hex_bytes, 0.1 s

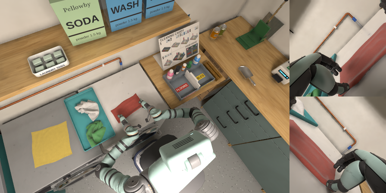R 27 1196 432, -26 91 33, -56 -42 71, 30, tips 12 17 104, 18 60 105, 3 61 105. L -124 1196 311, -27 90 33, 56 43 -71, 30, tips 13 -18 105, 18 -61 105, 3 -61 105. Base. Camera 1234, 4 92 39, 100 -4 0

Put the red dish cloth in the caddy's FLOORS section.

7FC7FC7A18298177DA9F98008008008008008008008008007EA8167908008008009F6800800800800800800800800800800800800
